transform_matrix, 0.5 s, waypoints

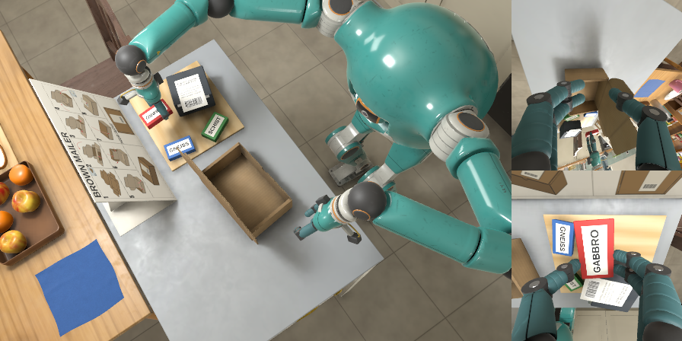R 636 -341 914, 0 0 -100, 5 -100 0, 45, tips 0 -31 145, 12 31 147, -12 31 146. L 501 188 991, 37 -29 -88, 92 23 31, 34, tips 0 26 145, 12 -25 146, -12 -25 146. Base. Camera 671 386 2018, -13 -34 -93, -83 55 -8
right matrix: 0.999 0.047 -0.005 0.636 0.047 -0.999 0.002 -0.341 -0.004 -0.002 -1.000 0.914; gripper: 0.045; thumb: 0.000 -0.031 0.145; index: 0.012 0.031 0.147; middle: -0.012 0.031 0.146
left matrix: -0.109 0.924 0.367 0.501 0.929 0.226 -0.293 0.188 -0.353 0.309 -0.883 0.991; gripper: 0.034; thumb: 0.000 0.026 0.145; index: 0.012 -0.025 0.146; middle: -0.012 -0.025 0.146
base: 0.000 0.000 0.000

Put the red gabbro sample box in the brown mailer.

right matrix: 0.996 0.094 -0.006 0.555 0.094 -0.996 -0.002 -0.160 -0.007 0.001 -1.000 0.917; gripper: 0.031; thumb: 0.000 -0.022 0.143; index: 0.012 0.023 0.145; middle: -0.012 0.023 0.145
left matrix: -0.109 0.924 0.367 0.501 0.929 0.226 -0.293 0.188 -0.354 0.309 -0.883 0.991; thumb: 0.000 0.026 0.146; index: 0.012 -0.025 0.147
